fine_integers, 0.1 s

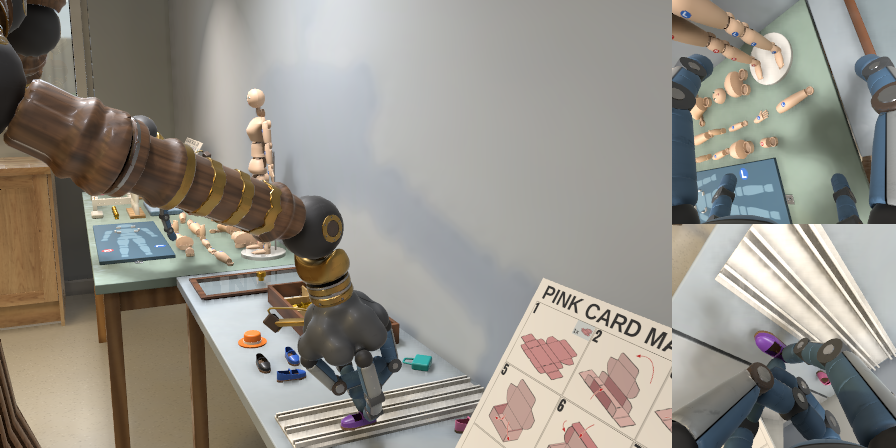R 573 -537 61, 29 4 -96, 95 5 29, 0, tips 0 35 114, 11 0 176, -1 -8 139, -11 0 175. L 447 465 181, 52 35 -78, 45 -89 -10, 195, tips 0 110 179, 110 0 179, 0 -110 179, -110 0 179. Base. Camera 278 -1301 500, 30 93 -21, 95 -31 0
57311,-53686,6059,20107,21327,3405,0,0,3486,11446,1141,-46,17573,-70,-808,13876,-1108,-5,17547,44677,46543,18104,-26866,-5940,-8993,19540,0,10974,17884,10979,0,17881,-1,-10977,17882,-10983,1,17879,0,0,0

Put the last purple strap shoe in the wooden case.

59189,-48924,7066,20188,21462,3575,0,0,3418,12216,-356,-11,16576,38,-1623,12707,387,-55,16550,44724,46537,18083,-26874,-5942,-8989,19540,0,10975,17883,10979,0,17881,-1,-10977,17882,-10984,2,17878,2,-5,2
